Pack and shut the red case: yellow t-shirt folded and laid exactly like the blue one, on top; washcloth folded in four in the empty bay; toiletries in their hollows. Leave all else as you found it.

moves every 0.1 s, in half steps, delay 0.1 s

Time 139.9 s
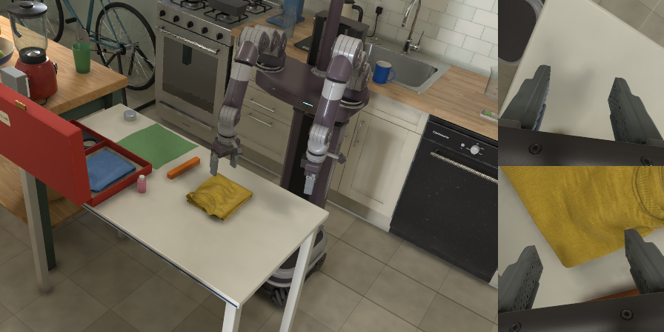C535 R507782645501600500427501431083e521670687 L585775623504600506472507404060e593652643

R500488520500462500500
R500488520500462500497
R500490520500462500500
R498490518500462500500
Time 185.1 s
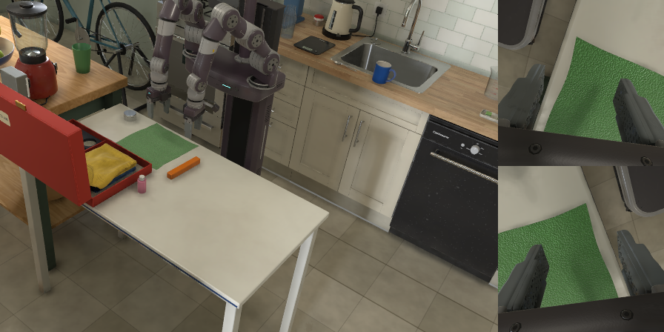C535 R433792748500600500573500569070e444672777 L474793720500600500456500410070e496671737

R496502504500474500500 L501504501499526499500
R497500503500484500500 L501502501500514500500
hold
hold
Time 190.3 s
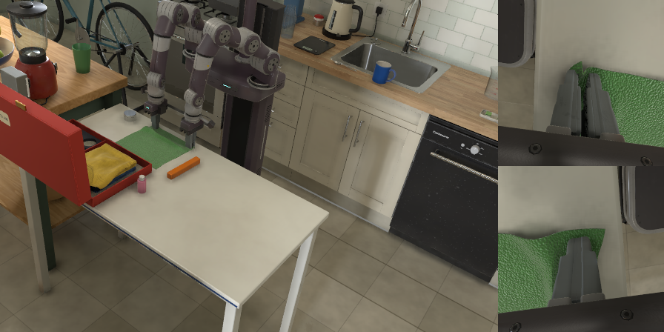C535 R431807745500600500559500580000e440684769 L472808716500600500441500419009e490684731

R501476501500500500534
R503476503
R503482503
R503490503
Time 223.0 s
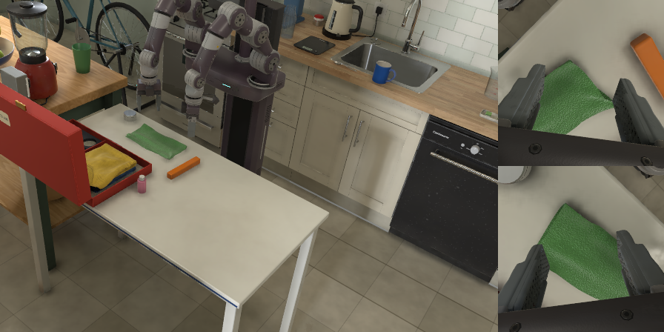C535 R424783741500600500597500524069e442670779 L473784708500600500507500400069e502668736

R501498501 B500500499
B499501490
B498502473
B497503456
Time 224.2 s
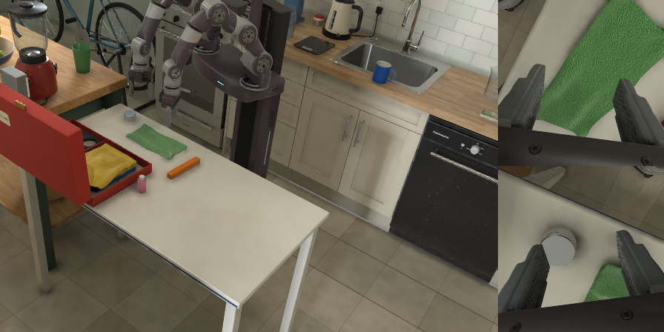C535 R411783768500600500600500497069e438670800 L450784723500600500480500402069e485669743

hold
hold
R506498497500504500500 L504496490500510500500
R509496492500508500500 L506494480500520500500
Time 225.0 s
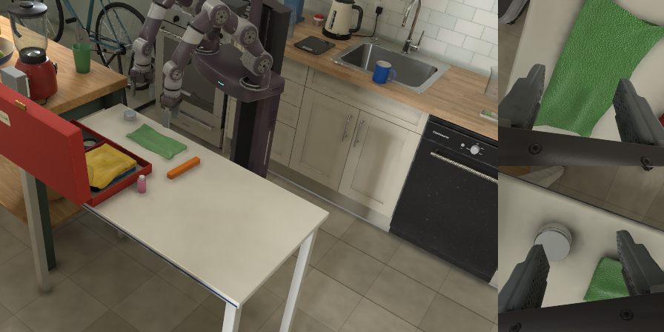C535 R413782765500600500599500490069e440669799 L451782717500600500462500408069e486668740

R513496488499512501500 L505494476497528500500
R514498486499512501500 L503494477499530501500
R516498485497512500500 L502496476500532500500
R516498485497512500500 L501496477499532499500
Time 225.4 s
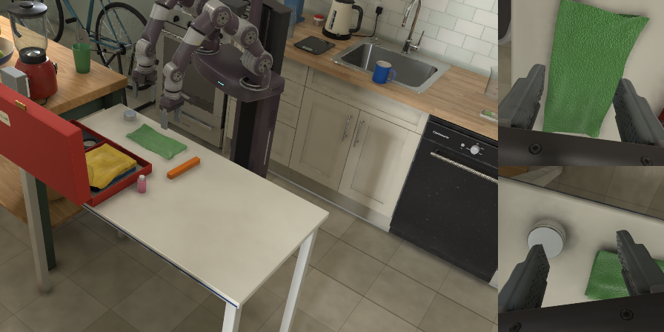C535 R416781762499600499598501481069e442669797 L451782712499600500442500418069e487669737

R516496485497512500500 L499496479499534499500
R517498483497512503500 L498496480500536500500
R519498482497512503500 L496496482500536500500
R519498482496512501500 L496498484500534500500
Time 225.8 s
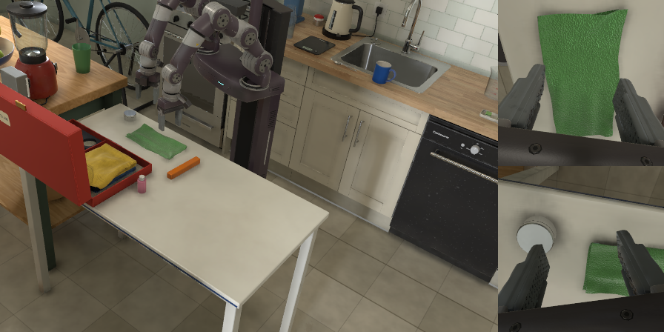C535 R420781758497600497596502472069e444669796 L451781707500600500423500436069e487670735

R517498481496512501500 L495498486499534501500
R517498481496510501500 L493498487499536501500
R519498482496510501500 L492498488499538499500
R520500481496512501500 L490498490499536499500
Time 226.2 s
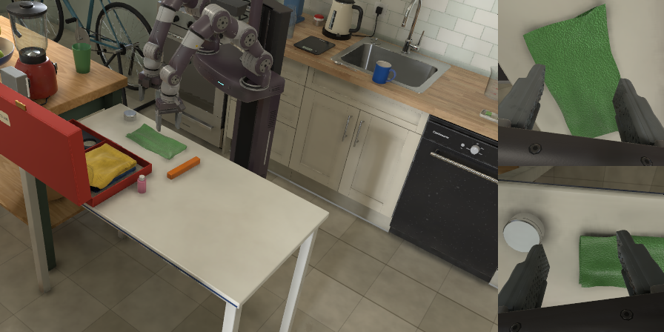C535 R423781753496600494593502464069e447669794 L449781704500600500409500459069e487672733

R517502481494512503500 L486500494501536499500
R517502481494510503500 L483502497501536499500
R519502482494510503500 L480504500501536499500
R519504482494508503500 L479504501503536500500
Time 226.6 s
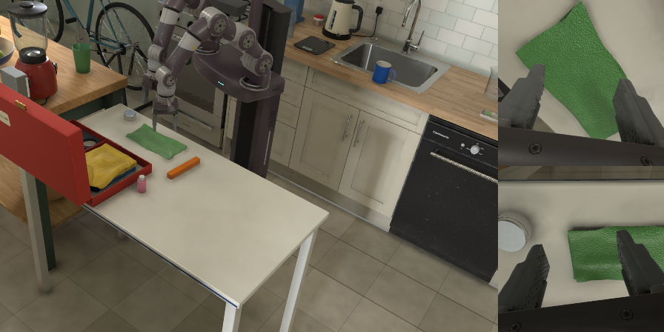C535 R427782749494599491590502456069e450670792 L446782702501600501401501485069e485674732

R519506482494508503500 L479506504503534500500
R519508479494510503500 L477506505503534500500
R519508479494510503500 L477508508501534499500
R520508478491508503500 L479510509503534500500
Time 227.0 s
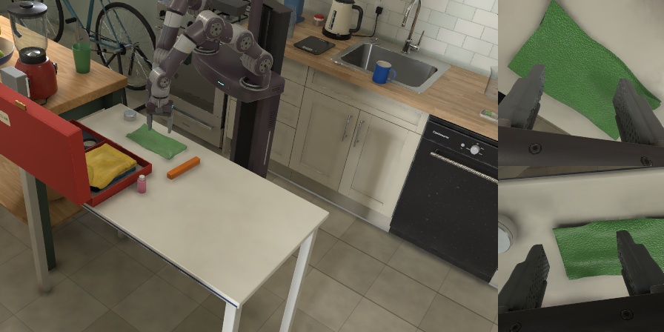C535 R431784744491599488587502450069e452671790 L441783703502600503401502511069e482678731

R522508476491506503500 L480508511503532500500
R523508475493506504500 L481510512501530501500
R523510475494506503500 L481512512500530503500
R526514472493506501500 L483514514501528501500
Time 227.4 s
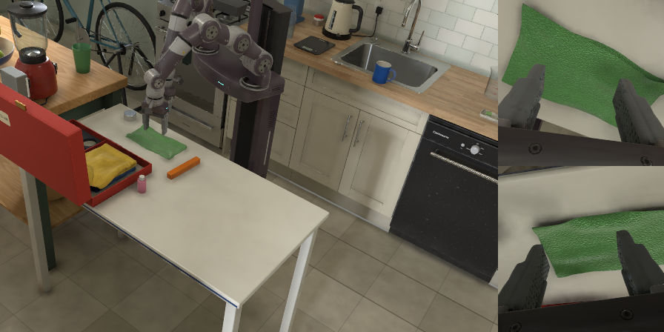C535 R435786738488598484584502446069e456673787 L437786705503600504406502534069e478681731

R528518468491506503500 L481518515500528500500
R528520465493506504500 L480524517499526501500
R528520465494504503500 L480526517500524503500
R526518469494504503500 L483524517501522501500
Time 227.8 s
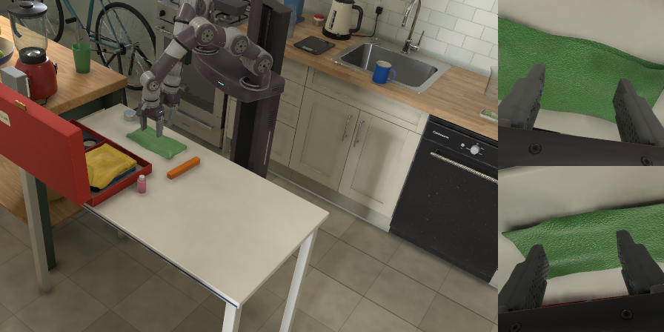C535 R441790731485597480581501442069e459677783 L432791707503600504415501552069e475685732

R517512481 L490514512501514501500
L496504507
R501498501497500500500
L501498501
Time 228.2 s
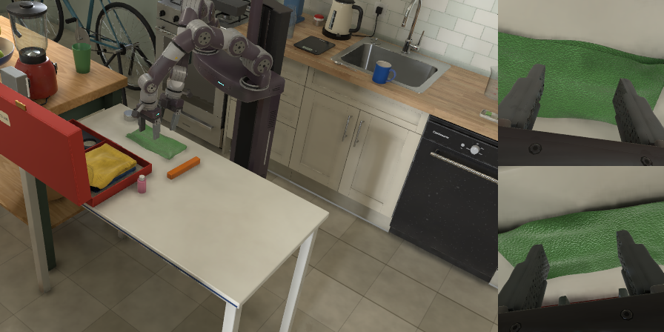C535 R444792727484596478581500441069e462681780 L430794709503600504419500559069e473688733

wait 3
R500498503 L500498503
hold
hold
R500498503
hold
hold
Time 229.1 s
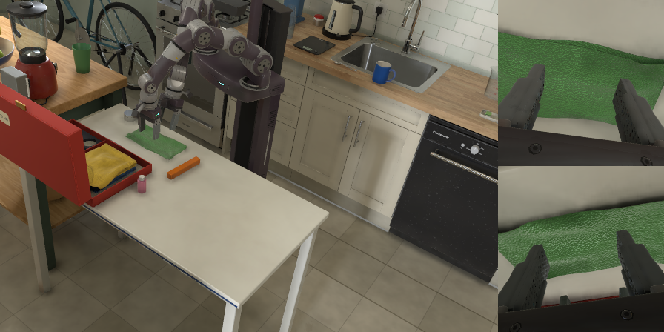C535 R443792727484596478581500441069e462680780 L430794709503600504419500559069e473688733

R500512503500500500492 L500510503499500499491
R500526503500500500481 L501524501497500500480
R498536504 L501534501
R498538504500500500490 L503536500499502501491
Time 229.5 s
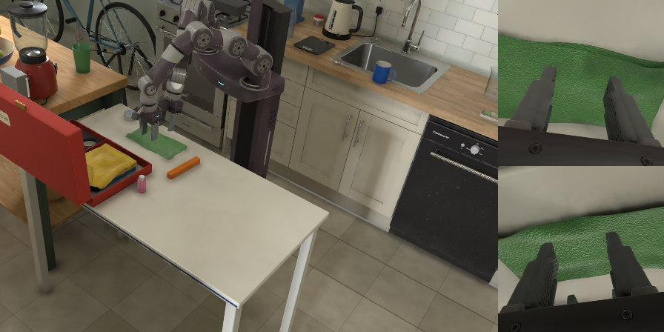C535 R443796728484596478581500441050e461682779 L430797709503600504419500559049e472690733

R500536503 L503534500499502501500
R500530503 L500528500
R500516503 L501518501
L501504501499500501500
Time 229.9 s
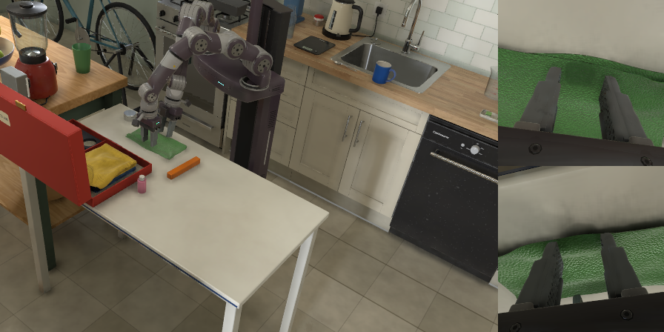C535 R443803728484596478581500441040e461688777 L431804709503600503420500560040e470695732

hold
hold
hold
R500502503 L500502503
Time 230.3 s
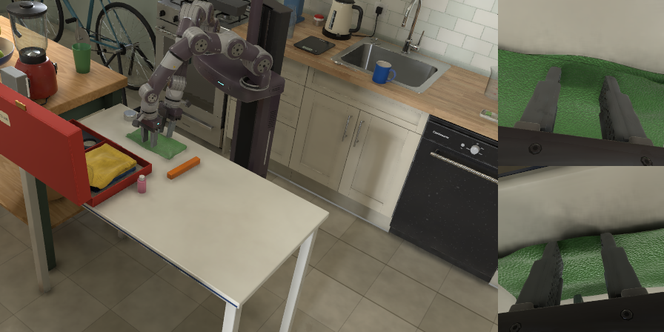C535 R443803728484596478581500441040e460689776 L431805709502600503420500560040e470695731

R499504501 L500504503
R500504500 L501504501
R500504500 L501504501
R500504500 L501506501
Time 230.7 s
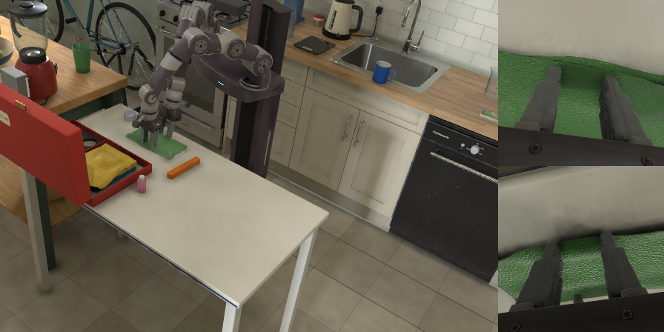C535 R443805728484596478581500441040e460690776 L431806709502600503420500560040e470696731

R500504500 L500506503
R500504500 L500504503
R500504503 L500504503
R500504503 L501504501
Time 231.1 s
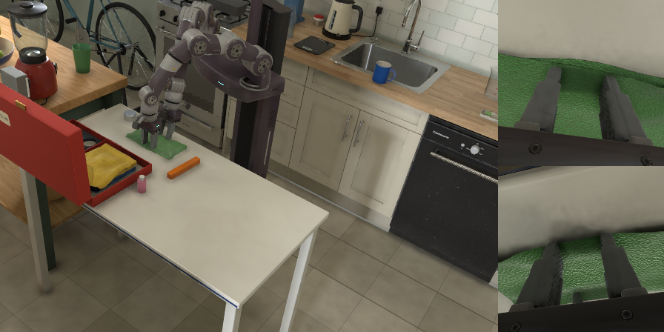C535 R442806727484596478581500441040e460691775 L431807709502600503420500560040e469697731

R500504503 L501504501
R499506501 L501504501
L501504501
hold
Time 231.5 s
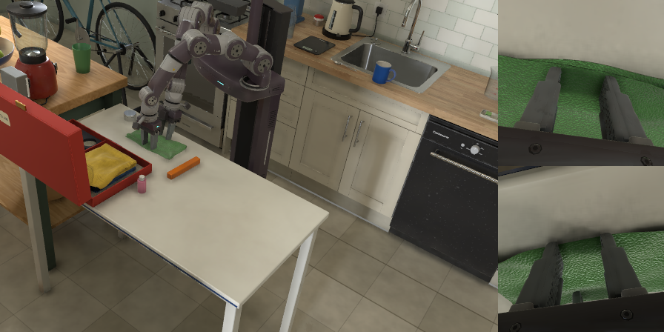C535 R442806727484596477581499441039e460691775 L431808709502600502420500560040e469698731

R500506503501500501493 L501506501500500500493
hold
hold
L503504503
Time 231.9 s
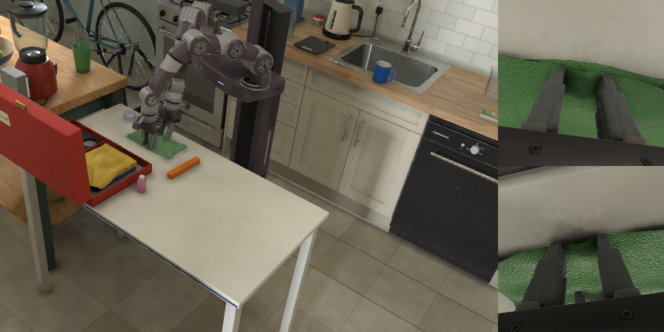C535 R442806727484596477581499441033e460691775 L431808709502600502420500560034e469698731

R500506503501500501496 L503504503501500499495
hold
R498506504503500500494 L503504503501500499494
hold
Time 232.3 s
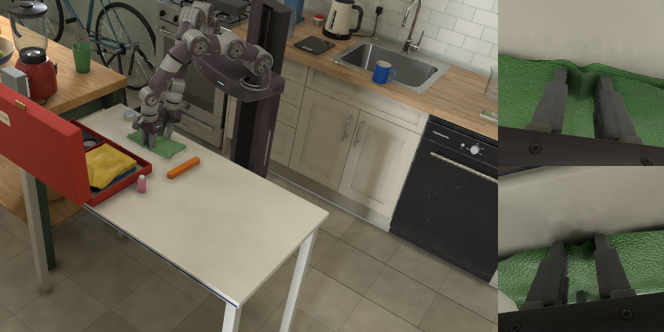C535 R443806727484596477581499441023e460691775 L431808709502600502420500560024e469698731

R498504504501500501495 L503506503500500500495
hold
R500506503501500501495 L503504503501500499495
hold
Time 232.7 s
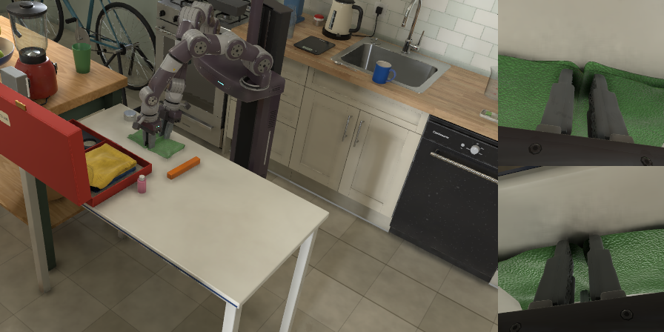C535 R442806727484596477581500441014e460691775 L431808709502600502420500560015e469698731

R500506503501500501495 L501504501501500499495
hold
R498506504500500500497 L503506503500500500497
hold
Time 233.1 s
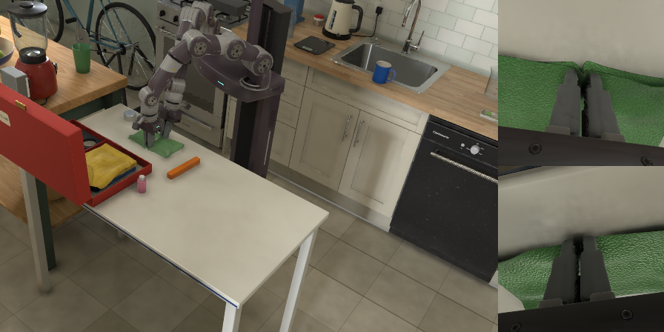C535 R443806727484596477581500441004e460691775 L431808709502600503420500560007e469698731

L503504503
hold
hold
R498506504503500500490
hold
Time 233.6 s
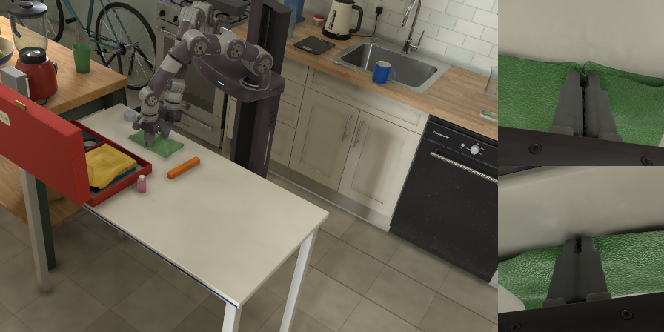C535 R442806727484596477581499441004e460691775 L431808709502600502420500560007e469698731

R498504504501500501500 L501506501
R500506503
hold
L503504503
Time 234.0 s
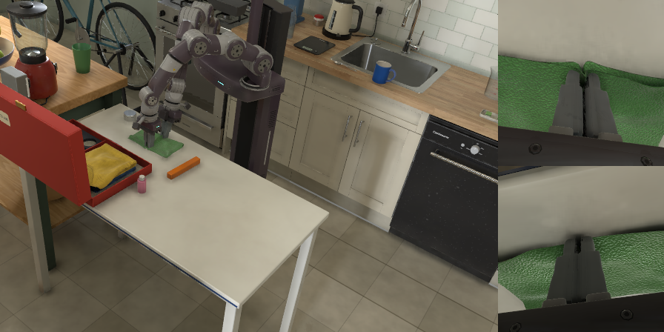C535 R442806727484596477581500441004e460691775 L431808709502600502420500560007e469698731

hold
hold
L503506503
R500504503
hold
R500506503
L503504503
hold
hold
L503506503
hold
hold
hold
L503504503
hold
hold
L503506503
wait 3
L503504503
hold
hold
L503506503
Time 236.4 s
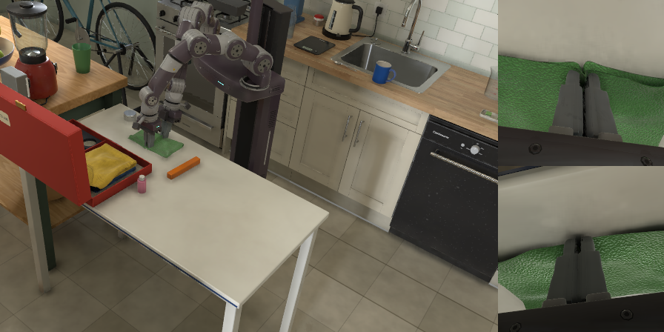C535 R442806727484596477581500441004e460691775 L431808709502600502420500560007e469698731

hold
hold
hold
L503504503
hold
hold
L503506503
hold
hold
hold
L503504503
hold
hold
L503506503
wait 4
L503504503
hold
hold
L503506503
hold
hold
R500494503 L503494503
R500482503 L503482503
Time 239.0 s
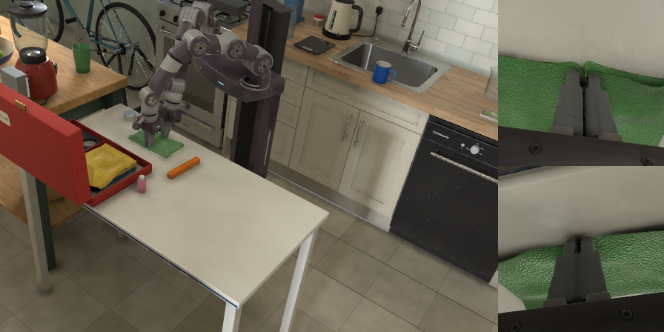C535 R442806727484596477581500441004e460691775 L431808709502600502420500560007e469698731

R500470500 L500470503
R501464501 L500464503
R501462504 L501460501
R501462504 L503460503
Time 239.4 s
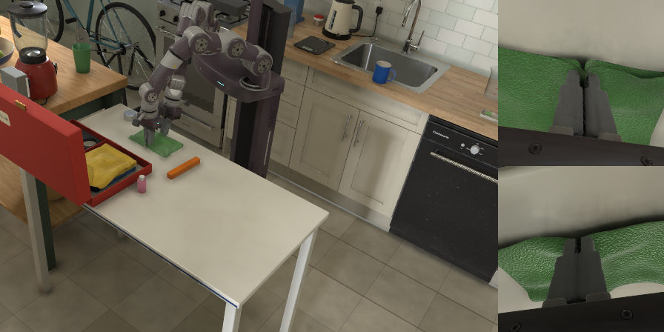C535 R442801727484596478581500441004e460687777 L431803709502600503420500560006e471694732

R500460500 L500458503
R501458501 L500458503
R501456501 L503458503
R501458504 L503456503
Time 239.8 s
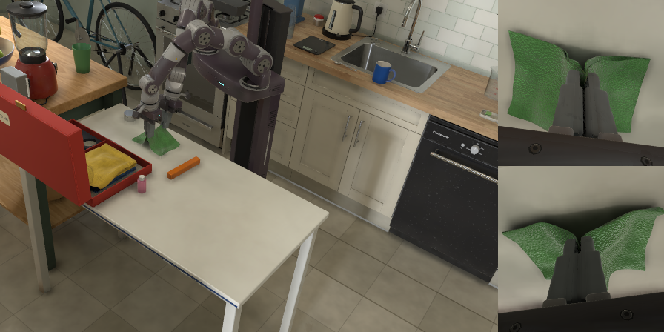C535 R442792727484596478581500441004e461681780 L431794709502600503420500560006e473688733

R501458504 L501456504
R503458506 L501458504
R504458504 L503460506
R504460504 L504460504
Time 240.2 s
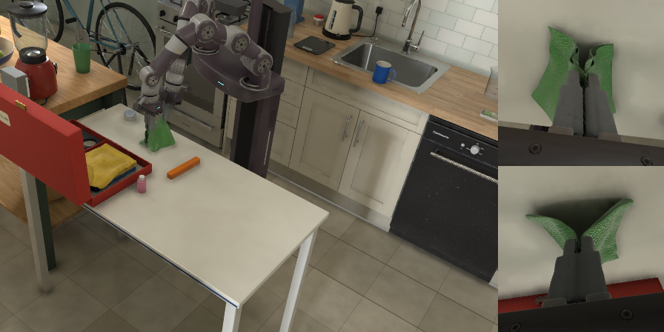C535 R443784728484596478581500441004e462675784 L431785709502600503420500560006e476682735

R504464504 L506462506
R503466506 L504464507
R503468506 L503466506
R501470504 L503472506
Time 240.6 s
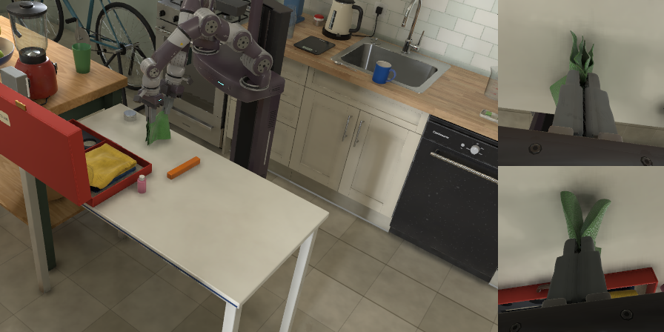C535 R443776728484596478581500441004e463670788 L432777710502600503420500560006e478677737

R501482504 L501482504
hold
hold
hold
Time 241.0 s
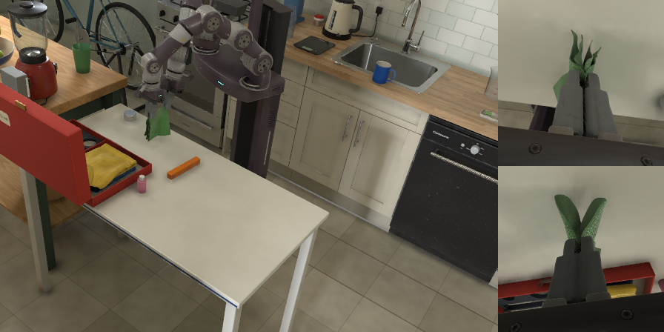C535 R443772729484596478581500441004e464668790 L432774711502600503420500560006e480675738

R501498501
R501494501 L503494503
R501480501e500484497 L503480503e499484499
R501464501e499466496 L501464501e497466500
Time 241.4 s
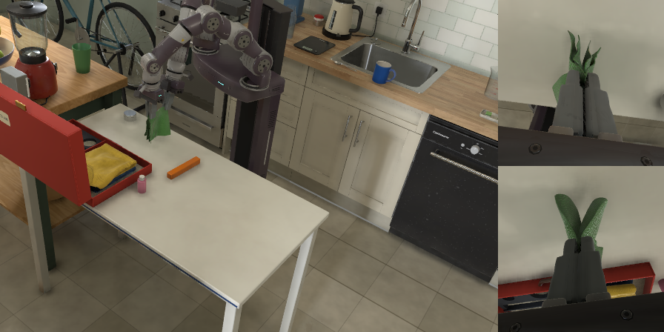C535 R443772728484596478581500441004e464668790 L432773711502600503420500560006e480675738

R501452504e499454499 L501450501e497456500
R501448504e499454501 L501448501e500456500
R500450503e499456501 L500450503e500456500
R501460501e499460496 L500460503e496460498
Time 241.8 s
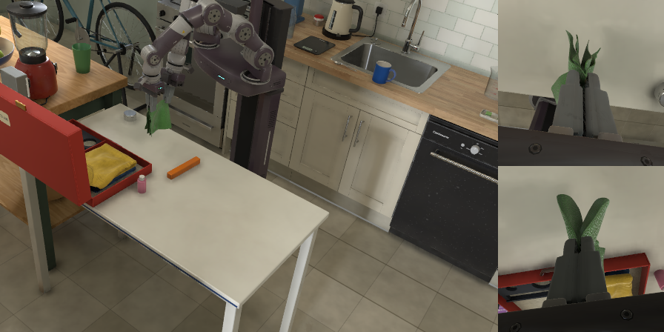C535 R444763729484596478581500441004e464659790 L432764710502600503420500560006e480666738

R501476501e499474493 L500476503e494474497
L501490501
hold
hold
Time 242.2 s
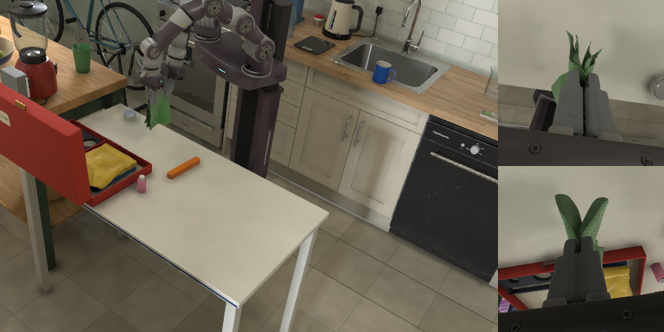C535 R444757728484596478581500441004e464653789 L432759711502600503420500560006e479660738

hold
hold
hold
R494496506500494500500 L498498504500494500500
R488496511500488500500 L497496506500486500500
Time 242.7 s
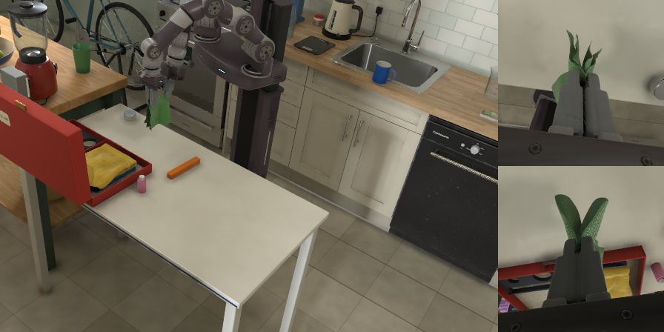C535 R444757728484596478581500441004e464653790 L432759711502600503420500560006e480660738

R486494514500484500500 L496496507500484500500
R483494514500482500500 L496494507499482501500
R483496514500482500500 L497496508499482501500
R484496515500482500500 L497496508500482500500
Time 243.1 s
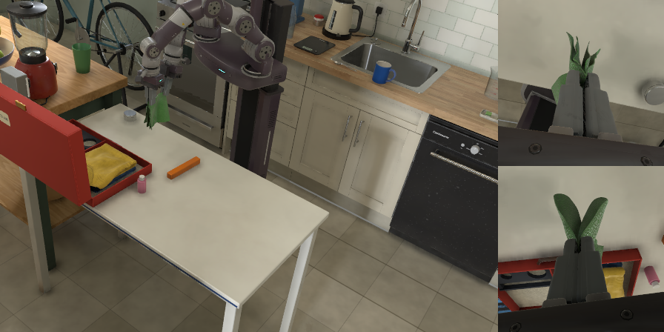C535 R440756730486596476587500450004e461652792 L431758711502600503413500550006e479660738

R483496514500480500500 L497496508500480500500
R483496514500478500500 L496496507500478500500
R481496515500478500500 L496496510500478500500
R480498517500478500500 L496498510500478500500
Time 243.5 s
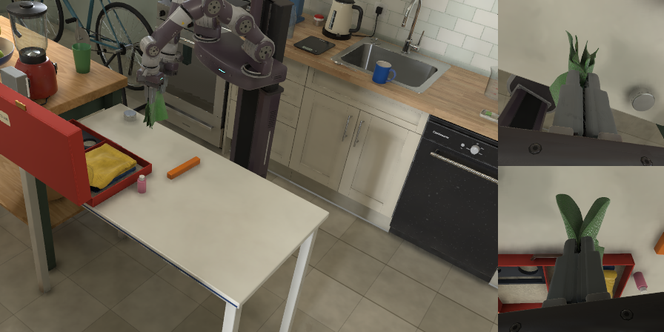C535 R437756733490596474593500464004e458651794 L430758713501600503407500537006e479660739

R480498514499478499500 L497498511500478500500
R480498514500476500500 L496498510500476500500
R477498514499474501500 L495498513500476500500
R477498514500474500500 L495498513500476500500
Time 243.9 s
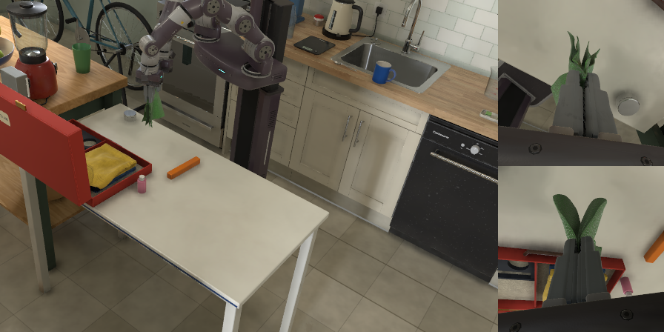C535 R432756736495596473598499479004e454650796 L429758714501600503402500521006e479660740

R477498514500476500500 L495498513500476500500
R477498514500476500500 L495498513500476500500
R477498514500474500500 L497498514500474500500
R477498511500474500500 L497498514500474500500
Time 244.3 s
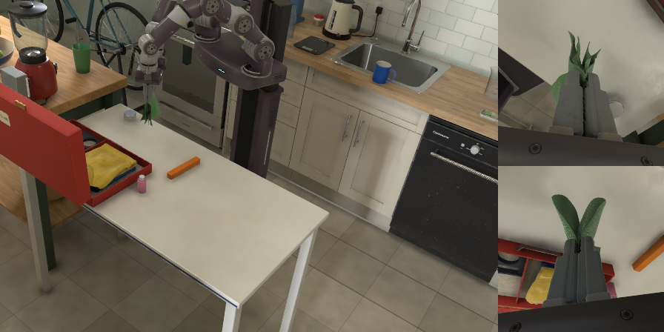C535 R427756738500596472600499498003e450651797 L428758717501600503400501503006e478660741

R477500511500474500500 L495498515500474500500
R478500512499474501500 L495498515500476500500
R478498512499474501500 L495498515499476501500
R477496511500476500500 L495498515500476503500
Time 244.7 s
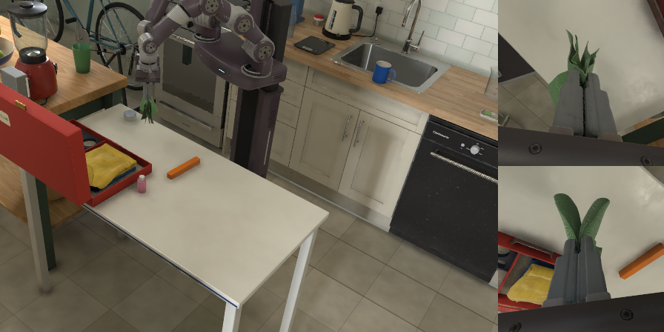C535 R422756741505596473599499517003e446652798 L426758720500600503401501484006e478660743

R479498509500476500500 L495498515501476501500
R479500509500476500500 L495498515500476500500
R480498508500478500500 L495498515500476500500
R480498508499478501500 L495498515500478500500
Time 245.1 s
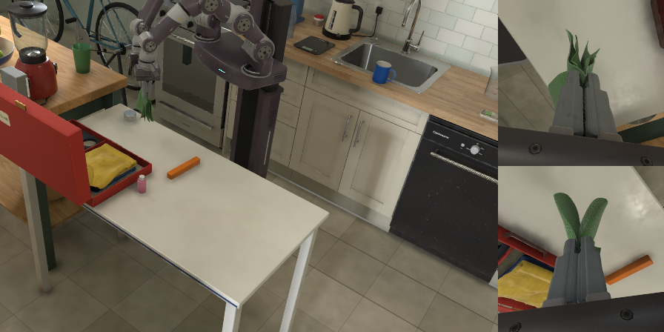C535 R417756743510596474594499534003e442654799 L425758723499600502406500466006e477659744

R483498508500478503500 L497498517500478500500
R483498508501480501500 L498498516500480500500
R484498507500480500500 L497498514501480501500
R486500505500480500500 L497500514501482501500
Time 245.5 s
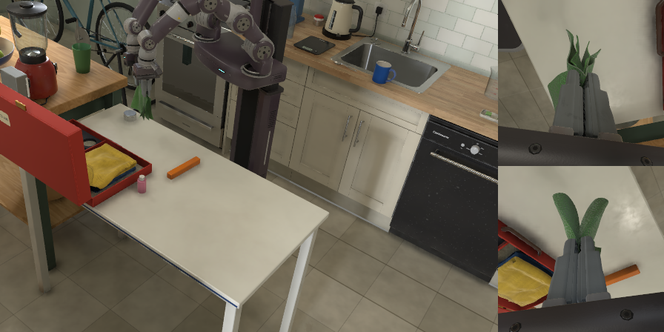C535 R412756744514596476587500549003e439656799 L424758726499600502413500451006e477659746

R486498505500482500500 L497500514500482500490
R486498505500484500500 L497498514500484500500
R493498504500490500500 L498498510500490500500
hold
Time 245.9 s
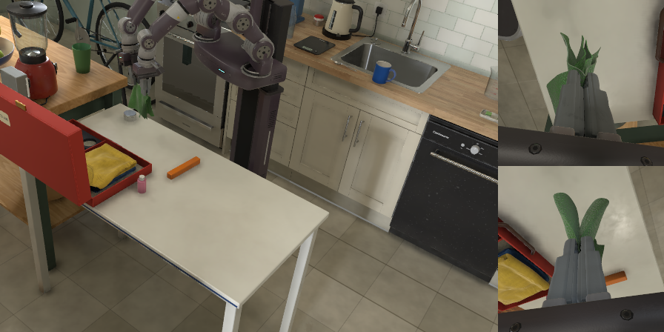C535 R409756745517596478580499560003e436658799 L423758728498600502420500440005e477659747

L503498500
hold
hold
hold
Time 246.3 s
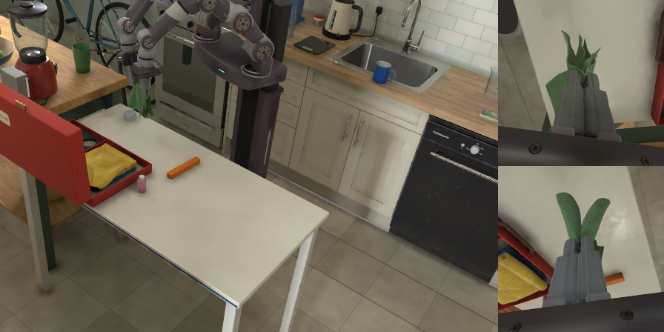C535 R409756745517596478579499561003e435658799 L423758729498600502421500439005e476659748

L501498501
hold
R503498500
hold
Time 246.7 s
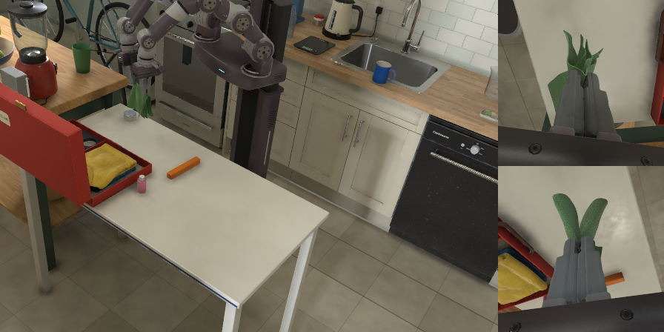C535 R409756745517596478579499561003e435658799 L423758729498600502421500439005e476659748

hold
hold
hold
B505500502
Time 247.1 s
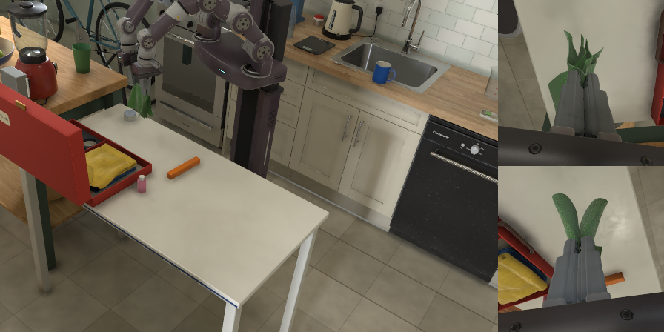C535 R409756745517596478579499561003e435658799 L423758729498600502421500439005e476659748

B513499506
B522499510
B531499514
B540499518
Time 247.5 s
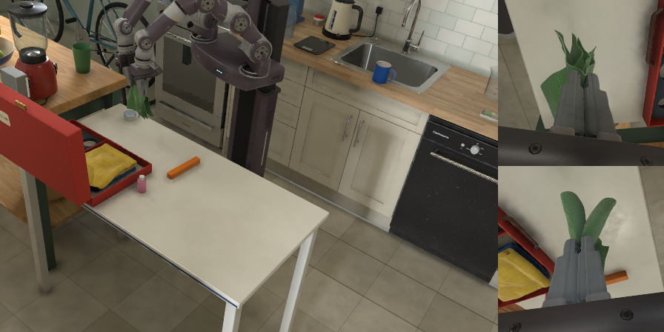C535 R405756739518596479578500563003e431658794 L420758723498600501422499438005e473659744

B547499521
B552499524
B557498526
B560498528
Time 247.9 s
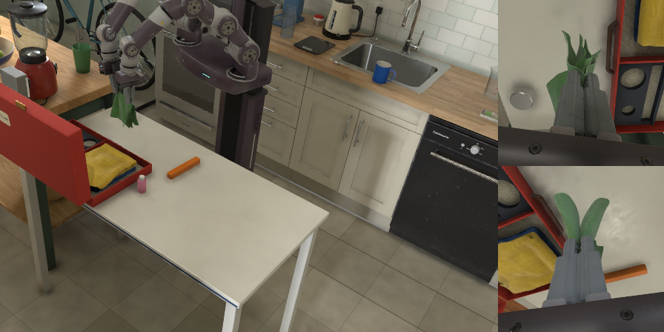C535 R394756719519596480574499568003e418659778 L409758704498600502426500433005e463659730

B562499528
B562499528
B562499528
B559499527
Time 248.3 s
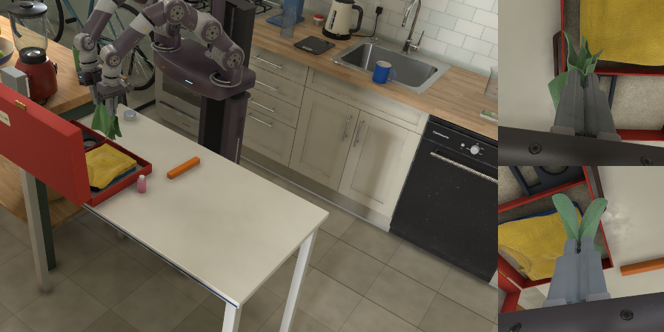C535 R381756693521596482568499574003e401658754 L398758680498600501432500427005e449659710

B555499525
B549498523
B544498520
B536499516
